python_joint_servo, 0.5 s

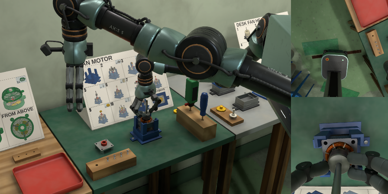R joints 11 39 87 38 -102 -32, 434 -480 106, -4 -1 -100, 87 50 -4, 23, tips 0 -22 130, 12 18 131, -12 18 131. L joints 99 -22 10 5 -107 114, 628 -10 473, 3 -2 -100, 2 -100 2, 126, tips 0 75 145, 12 -74 147, -12 -74 147. Torso joints 837. Base. Camera 480 893 964, -3 -87 -49, -100 2 1
right.servo_j([0.191, 0.685, 1.519, 0.657, -1.774, -0.556])
right.gripper.move(0.023)
right.move_thumb(0.000, -0.022, 0.130)
right.move_index(0.012, 0.018, 0.131)
right.move_middle(-0.012, 0.018, 0.131)
left.servo_j([1.727, -0.377, 0.177, 0.081, -1.872, 1.990])
left.gripper.move(0.126)
left.move_thumb(0.000, 0.075, 0.145)
left.move_index(0.012, -0.074, 0.147)
left.move_middle(-0.012, -0.074, 0.147)
torso.move(0.837)
base.move(0.000, 0.000, 0.000)

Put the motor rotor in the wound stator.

right.servo_j([0.186, 0.664, 1.486, 0.632, -1.742, -0.575])
right.gripper.move(0.008)
right.move_thumb(0.000, -0.009, 0.122)
right.move_index(0.012, 0.007, 0.126)
right.move_middle(-0.012, 0.007, 0.125)
left.servo_j([1.734, -0.377, 0.164, 0.083, -1.866, 1.990])
